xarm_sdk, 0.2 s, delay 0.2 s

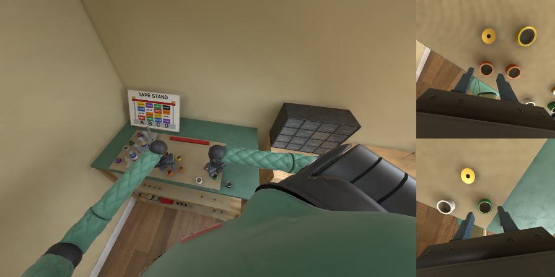R 434 -268 888, 0 0 -100, 0 -100 0, 52. L 603 -29 890, 1 0 -100, -29 -96 -1, 52. Base. Camera 127 -42 1659, 56 -32 -76, -50 -87 0
right.set_servo_cartesian([433.8, -268.1, 888.0, -179.8, -0.1, 0.0])
right.set_gripper_position(403)
left.set_servo_cartesian([603.5, -28.8, 890.1, -179.7, -0.2, -16.6])
left.set_gripper_position(400)
base.move(0.0, 0.0, 0.0)

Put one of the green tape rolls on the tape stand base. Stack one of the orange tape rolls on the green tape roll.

right.set_servo_cartesian([433.8, -268.0, 888.0, -179.9, -0.2, 0.0])
left.set_servo_cartesian([601.1, -30.4, 889.1, -179.8, -0.1, -16.9])
base.move(0.0, -0.1, 0.0)
